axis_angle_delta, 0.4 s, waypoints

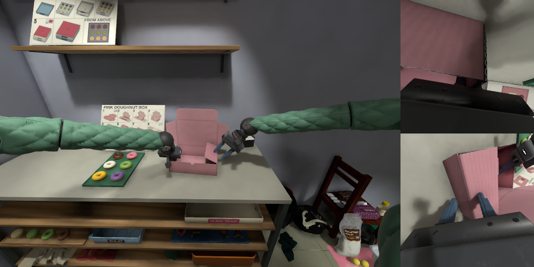R 727 -397 79, 31 56 -77, 38 67 64, 48. L 852 -176 22, 47 -27 -84, 50 87 0, 6. Base. Camera 146 -41 508, 84 -35 -42, -39 -92 0

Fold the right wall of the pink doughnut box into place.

right position: 2.0 1.9 -1.0; rotation: -0.87 0.49 0.01 19.8; gripper: 4.8
left position: 0.0 -0.2 -0.5; rotation: -0.58 -0.80 -0.15 2.2; gripper: 0.0
base: 0.0 0.0 0.0
